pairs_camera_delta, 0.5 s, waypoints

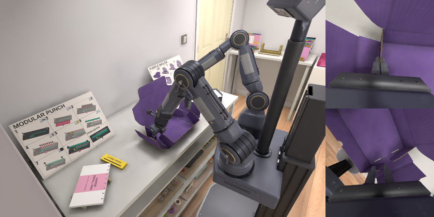R 162 -11 1199, 1 86 50, -44 -45 78, 24. L -50 161 1113, -27 62 73, 65 -44 62, 2. Base. Camera 1594, -6 -84 -54

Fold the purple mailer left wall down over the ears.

R: position x=+15 y=+8 z=+12 rotation rx=-1.1 ry=-9.6 rz=-5.8 | L: position x=+1 y=+9 z=+3 rotation rx=-1.6 ry=+0.8 rz=-1.3 grip=+3 | base forward=+0 left=+0 turn_left=+0.0
